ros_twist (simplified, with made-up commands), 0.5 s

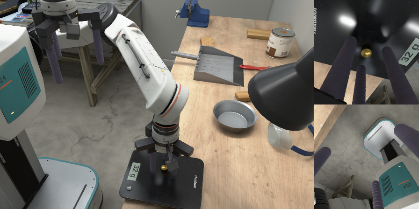R 423 -101 318, 0 0 -100, 0 -100 0, 116. L 664 -137 40, 0 0 -100, -82 -57 0, 50. Camera 743 -582 644, -17 75 -64, 97 23 1

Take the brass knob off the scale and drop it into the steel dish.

right_twist: {linear: {x: 0.000, y: 0.000, z: 0.000}, angular: {x: 0.00, y: 0.00, z: 0.00}}
right_gripper: {position: 0.116}
left_twist: {linear: {x: 0.001, y: 0.001, z: -0.010}, angular: {x: 0.00, y: 0.00, z: 0.00}}
left_gripper: {position: 0.050}
